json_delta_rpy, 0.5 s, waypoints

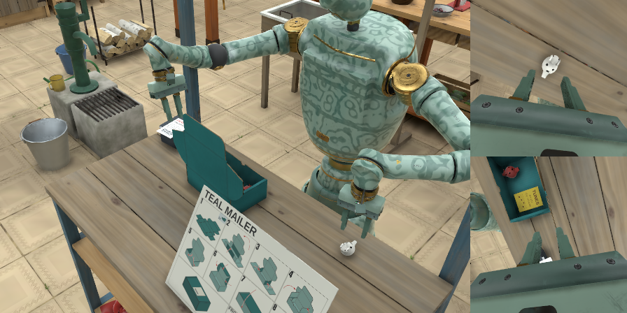R 615 -229 239, 1 32 -95, 100 -3 0, 28. L 424 375 94, 9 3 -99, 33 -94 0, 48. Base. Camera 1201 858 1001, -48 -63 -61, -79 61 -1

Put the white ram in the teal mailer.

{"right": {"position": {"x": 0.1, "y": -0.5, "z": -0.1}, "rotation": {"roll": 0.1, "pitch": 0.1, "yaw": 0.0}}, "left": {"position": {"x": 7.6, "y": -0.7, "z": -22.0}, "rotation": {"roll": 0.2, "pitch": -0.1, "yaw": -8.9}, "grip": 0.58}}
